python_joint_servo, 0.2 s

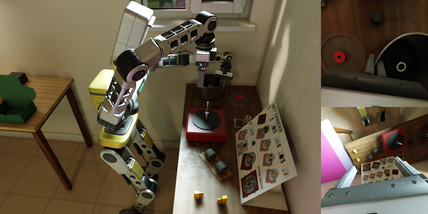R joints 155 7 -128 66 -24 102 -138, 399 -60 505, 0 0 -100, 0 100 0, 110. L joints 62 49 -48 41 -101 97 -121, 502 464 79, -6 -30 -95, -95 30 -3, 5. Torso joints 420. Base. Camera 448 -844 1012, -21 73 -65, 97 23 -6
right.servo_j([2.703, 0.123, -2.241, 1.153, -0.422, 1.775, -2.401])
right.gripper.move(0.110)
left.servo_j([1.086, 0.856, -0.831, 0.724, -1.763, 1.695, -2.111])
left.gripper.move(0.005)
torso.move(0.420)
base.move(0.000, 0.000, 0.000)

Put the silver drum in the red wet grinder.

right.servo_j([2.707, 0.129, -2.242, 1.164, -0.422, 1.770, -2.400])
left.servo_j([1.131, 0.853, -0.846, 0.723, -1.778, 1.756, -2.086])
left.gripper.move(0.000)
